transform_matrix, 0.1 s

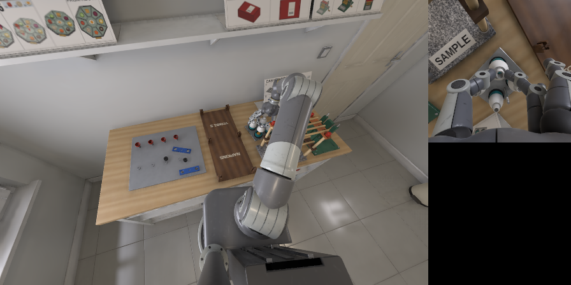R 639 -249 139, -19 16 -97, 47 88 5, 14, tips 0 -19 175, 30 95 176, 0 18 177, -30 98 175. Base. Head -5 57. Camera 10 151 923, 54 -4 -84, -8 -100 0
matrix: -0.861 0.470 -0.194 0.639 0.446 0.881 0.156 -0.249 0.244 0.047 -0.969 0.139; gripper: 0.014; thumb: 0.000 -0.019 0.175; index: 0.030 0.095 0.176; middle: 0.000 0.018 0.177; ring: -0.030 0.098 0.175
base: 0.000 0.000 0.000
head: -0.081 0.997

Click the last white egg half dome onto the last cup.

matrix: -0.863 0.470 -0.184 0.639 0.447 0.881 0.155 -0.248 0.235 0.052 -0.970 0.112; gripper: 0.000; thumb: 0.000 -0.007 0.170; index: 0.030 0.096 0.176; middle: 0.000 -0.002 0.168; ring: -0.030 0.098 0.176
head: -0.080 0.997
